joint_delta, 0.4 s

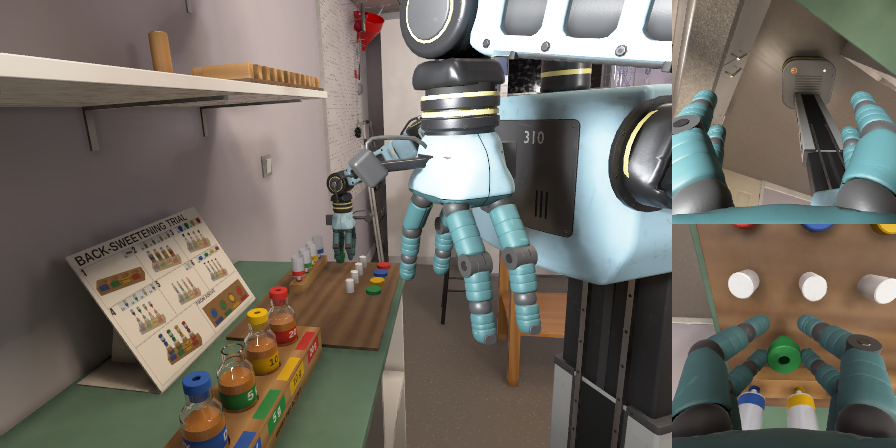R joints 83 110 -113 71 -77 64 73, 179 -712 66, 0 0 -100, 45 89 0, 23, tips 19 -20 131, 19 19 131, -19 23 132, -19 -23 132. L joints 114 64 -87 131 -66 101 -20, 330 199 331, 0 0 -100, 0 -100 0, 112, tips 19 66 131, 19 -66 131, -19 -66 131, -19 66 131. Torso joints 832. Base. Camera 517 514 485, -24 -94 -25, -96 26 -6

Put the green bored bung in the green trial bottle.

R482566604783381556739499t500500500i500500500m500491497r500509497 L499500496503496495500500 T503 B500500500
